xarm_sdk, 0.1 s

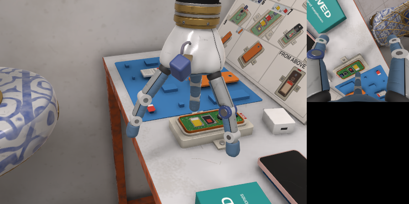R 406 -206 69, -9 -11 -99, -39 92 -6, 142, tips 0 -82 147, 71 41 147, -70 41 147. Camera 228 -538 337, 30 80 -52, 93 -36 -1
arm.set_servo_cartesian([405.6, -206.0, 68.8, -176.4, -7.4, -157.5])
arm.set_gripper_position(850)
arm.move_thumb(0.0, -81.5, 146.9)
arm.move_index(71.1, 40.6, 146.8)
arm.move_middle(-70.5, 40.8, 147.0)

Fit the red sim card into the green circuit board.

arm.set_servo_cartesian([405.4, -201.6, 72.9, -176.4, -6.9, -156.9])
arm.set_gripper_position(754)
arm.move_thumb(0.0, -70.1, 146.9)
arm.move_index(60.6, 35.3, 146.9)
arm.move_middle(-61.0, 35.0, 147.1)
